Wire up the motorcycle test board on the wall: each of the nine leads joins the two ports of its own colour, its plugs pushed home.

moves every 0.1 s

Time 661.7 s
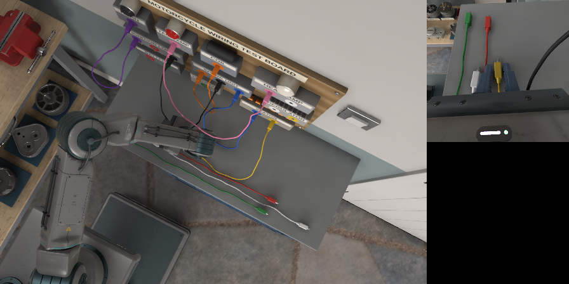C581 R453832315431567528538500593012e425737293

hold
hold
hold
hold
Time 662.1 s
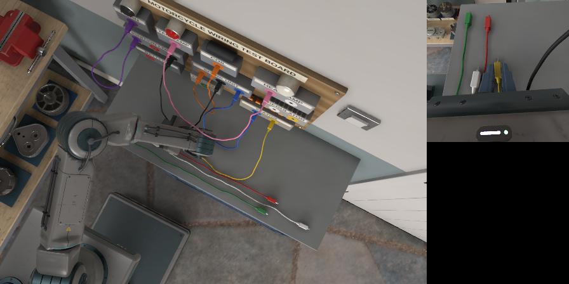C581 R453831315431567528538500593011e425737293

R500493500
R500483499500501500500
R498469497500504500500e491476492
R498457493500507500500e486467488
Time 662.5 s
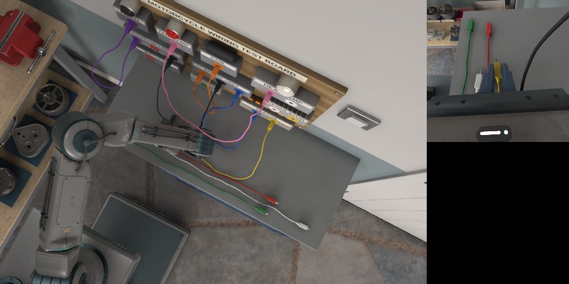C581 R453825314432567530540500592011e424731292

R502451489500512500500e488461483
R511452484500516500500e493461480
R524460478500518501500e504469481
R535469475500519501500e514478483
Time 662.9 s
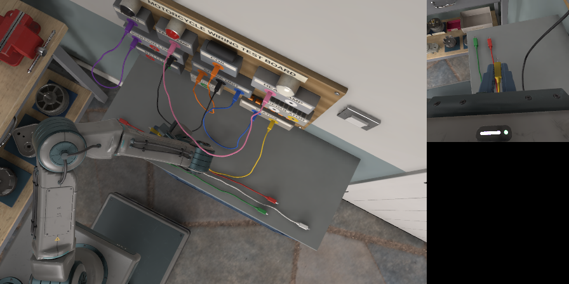C581 R458806308440567543558500581011e421716284

R542477473500519500500e520485485
R544481472500519500500e522490486
R544483472500519500500e523492487
R545483472500519500500e523493487
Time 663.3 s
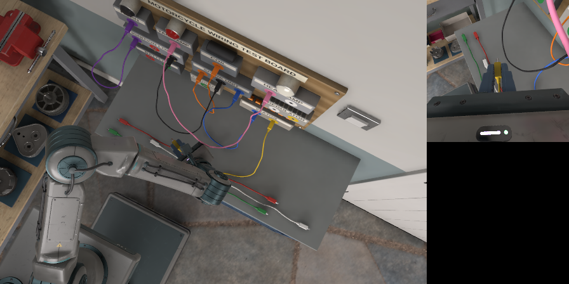C581 R476797297454567558579501562011e430711278

R545483472500519500500e522494487
R545482472500519500500e521495486
R545482472500520499500e520495486
R545482472500520499500e520496487
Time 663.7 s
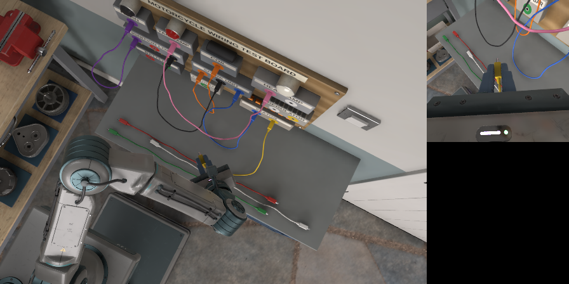C581 R493790287469567567591501541011e439708272

R545483472500519500500e520497487
R546483472500519500500e519498486
R547483473500519500500e518499487
R547482478500520499500e516500489
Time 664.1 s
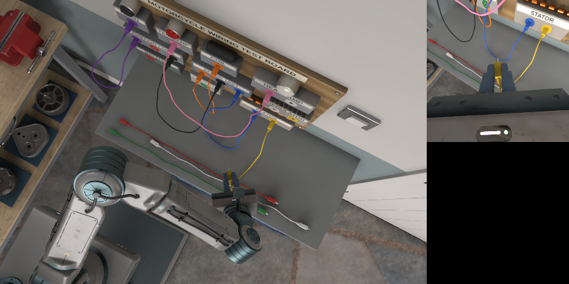C581 R515782274492567573599501511011e447708267

R548484491500520499500e512503494
R549487507500519499500e507506500
R543492526500519500500e499508509
R536496539501520500500e490509516
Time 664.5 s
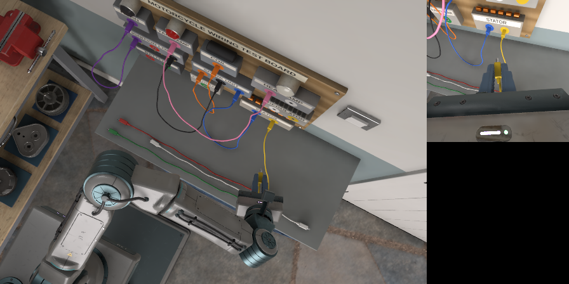C581 R535777275512568573599501483011e450710267

R530498548501520499500e484511521
R527499550500518499500e484513521
R525500549500514499500e489515519
R523501545500510499500e495516515
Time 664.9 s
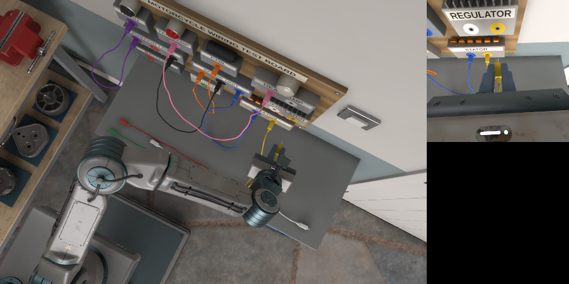C581 R545776293529568568592501461011e445715274

R517500535500506500500e500513510
R510500523e502509505
R504500511
hold
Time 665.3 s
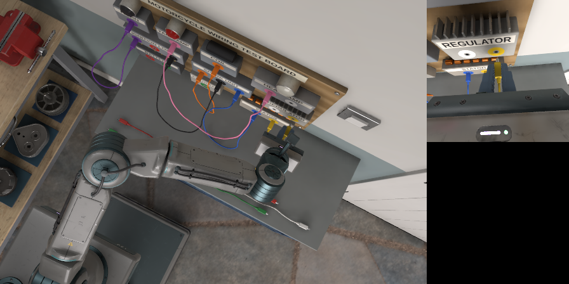C581 R551777305534568565589501454011e446719277

R500500501
hold
hold
hold
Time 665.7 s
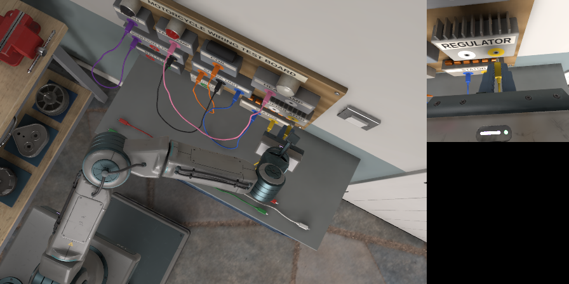C581 R552777305534568565589500454011e446719277

hold
hold
hold
hold
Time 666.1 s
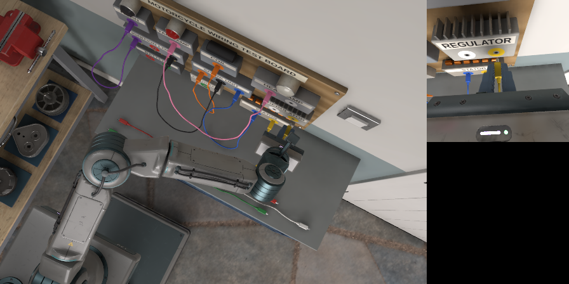C581 R552777305534568565589500454011e446719277

hold
hold
hold
hold
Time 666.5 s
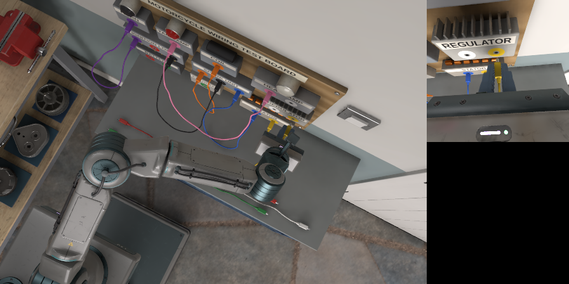C581 R552777305534568565589500454011e446719277

R501500504
R503500508
R504501510500500499500
R504501509
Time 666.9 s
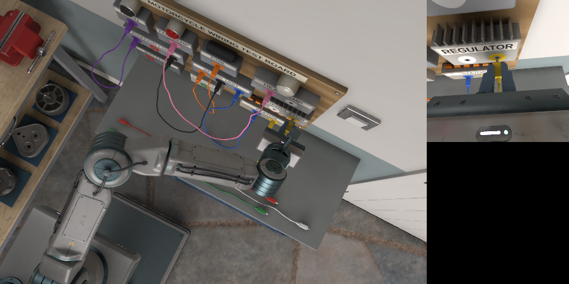C581 R553777309534568565589500454011e446720277

R503500510
R503500511501500500500
R503501513502499499500
R504501516
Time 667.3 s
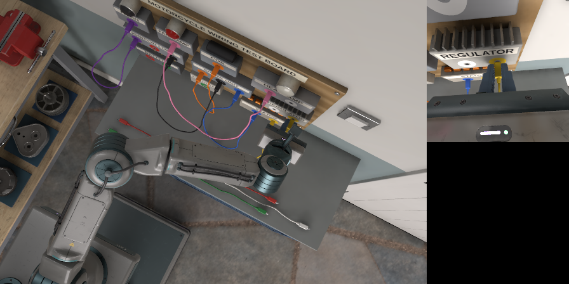C581 R554777310534567565589500454011e447721278

R504502520503499499500
R504502521503499499500
R504502522
R503502521
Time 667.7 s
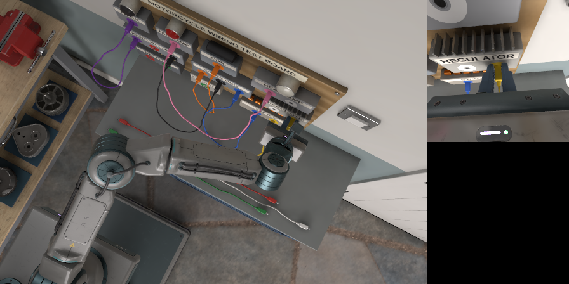C581 R554777312534567566589500454012e448722278

R502503518503499499500e500506504
R502503518
hold
R501502517
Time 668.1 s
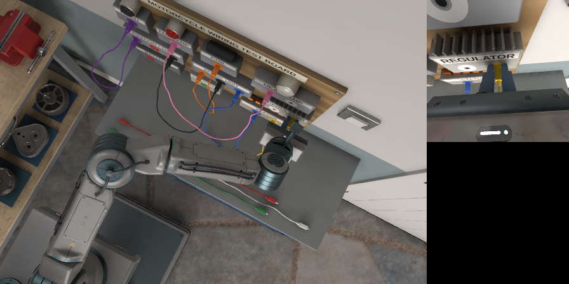C581 R554777312534567566589499454011e448722278

R501501509501499500500
R500500500500500501500
R500500499
R499500499500500501500
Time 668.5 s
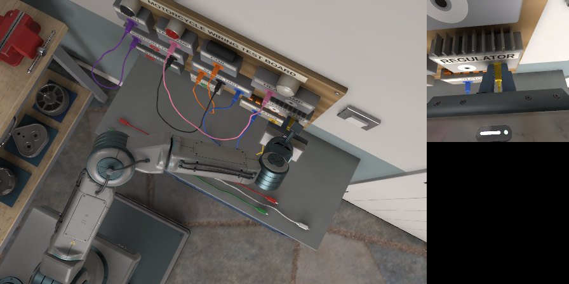C581 R554777312534567565589499454011e447721278

R499500500
R500500499
hold
R500500499500500501512
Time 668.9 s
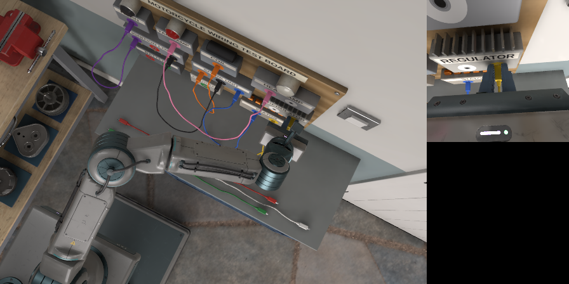C581 R554777312534567566589500454013e448722278

hold
hold
hold
R499499499
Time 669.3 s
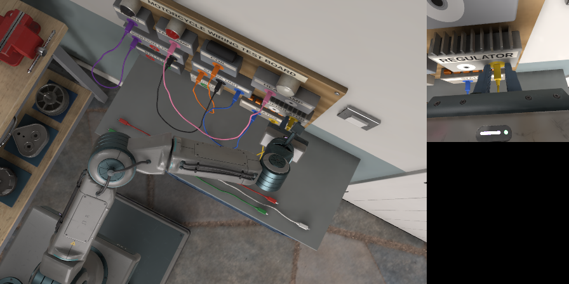C581 R555777311534568565589500454023e448722277

R496496494
R493493487
R486492473500499500500e491487496
R479493462500497500500e490483493
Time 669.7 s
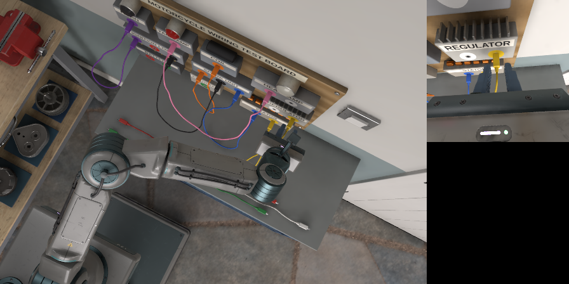C581 R551774303533568566589500455023e446718276

R474495455500492500500e495481488
R472498452500487500500e503481483
R472500449500484500500e510484480
R471500450500483501500e512486480
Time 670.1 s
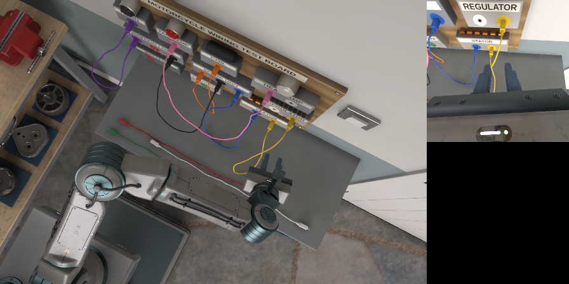C581 R539773283521567571596500472023e446710270

R466502454499483501500e511488482
R460506461499482500500e506489485
R453513479500482500500e498492493
R448517497500482501500e490495501
